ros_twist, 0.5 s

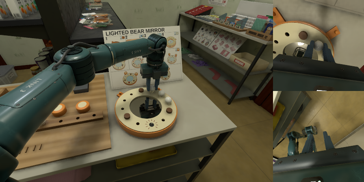R 316 -316 157, 0 0 -100, -6 -100 0, 30. L 610 102 63, 0 0 -100, 49 -87 0, 27. Base. Head 17 39. Camera 111 25 448, 74 23 -63, 30 -96 0

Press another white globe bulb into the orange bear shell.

right_twist: {linear: {x: 0.000, y: 0.000, z: 0.000}, angular: {x: 0.00, y: 0.00, z: 0.00}}
right_gripper: {position: 0.030}
left_twist: {linear: {x: 0.000, y: 0.000, z: -0.033}, angular: {x: 0.00, y: 0.00, z: 0.00}}
left_gripper: {position: 0.001}
cmd_vel: {linear: {x: 0.000, y: 0.000}, angular: {z: 0.000}}
head: {pan: 0.00, tilt: 0.00}
